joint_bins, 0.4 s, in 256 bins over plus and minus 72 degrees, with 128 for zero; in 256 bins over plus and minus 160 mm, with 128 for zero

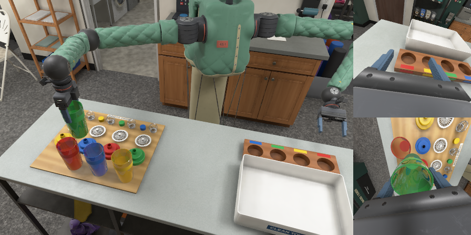R joints 92 88 -77 88 -91 105 -78, 616 -826 314, 0 -1 -100, -97 22 0, 85. L joints 96 73 -117 123 -4 -26 -88, 766 317 153, 85 -39 -34, -42 -91 0, 92. Torso joints 740. Base. Camera 1441 -554 987, -73 14 -67, 18 98 1

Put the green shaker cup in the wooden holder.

132 125 122 144 132 125 147 183 127 128 128 128 127 128 129 213 130 128 128 128
